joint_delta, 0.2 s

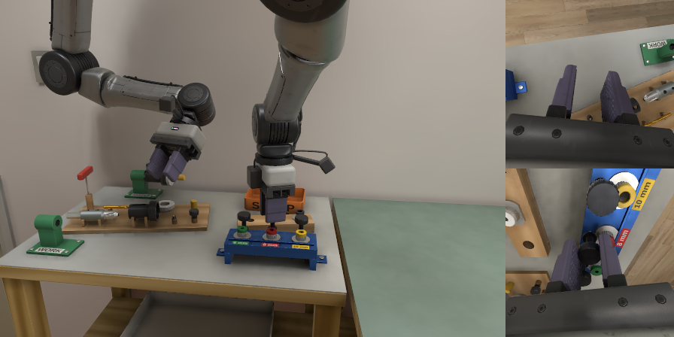R joints 59 2 -125 74 62 -51 -94, 368 26 90, 0 0 -100, 12 -99 0, 24. L joints -22 17 -19 110 55 -93 78, 158 103 157, -41 -62 -67, -83 55 0, 31. Torso joints 710. Base. Camera 246 -599 385, 12 94 -31, 99 -13 0

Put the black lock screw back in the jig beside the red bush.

R496498500494499503498490 B500500500
